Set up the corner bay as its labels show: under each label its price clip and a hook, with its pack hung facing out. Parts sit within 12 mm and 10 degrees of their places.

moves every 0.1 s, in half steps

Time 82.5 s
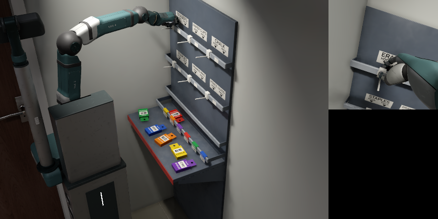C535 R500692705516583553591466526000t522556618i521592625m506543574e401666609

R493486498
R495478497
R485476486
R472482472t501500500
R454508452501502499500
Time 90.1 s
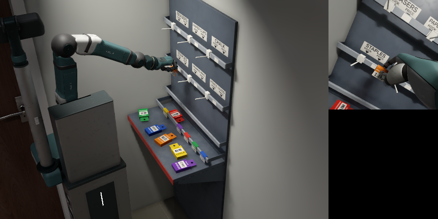C535 R500738679528589535585460533000t521558616i522582626m506543574e397665604

R503466503
R501488501
hold
hold
hold
hold
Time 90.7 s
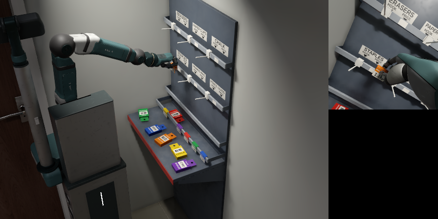C535 R500736679528589536585460533000t521558616i522582626m506543574e395665603

B494500500
B484500500
B471500500
B460500500
B451500499
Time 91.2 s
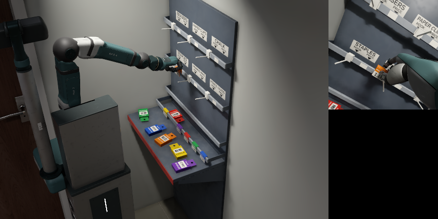C535 R507736668528589536585460533000t521558616i522582626m506543574e401665594

B444500499
B437500499
B433500499
B432500499
B432500499
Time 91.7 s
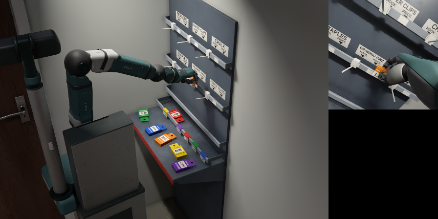C535 R524736638528589536585460533000t521558616i522582626m506543574e417665566

B435500500
B440500500
B447500500
B456500499
B467500499
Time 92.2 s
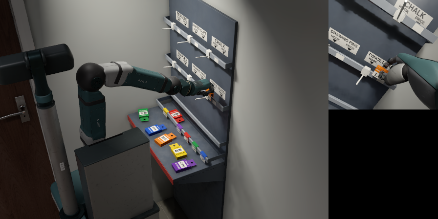C535 R539736613528589536585460533000t521558616i522582626m506543574e433665540

B478500500
B489500500
hold
hold
hold
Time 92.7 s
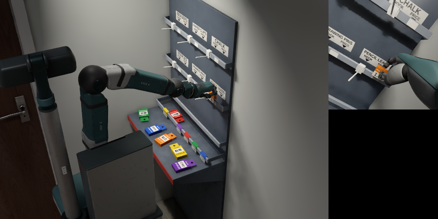C535 R541736610529589536585460533000t521558616i522582626m506543574e436665535

hold
hold
hold
R505504506493496501500
R512510511487494501500
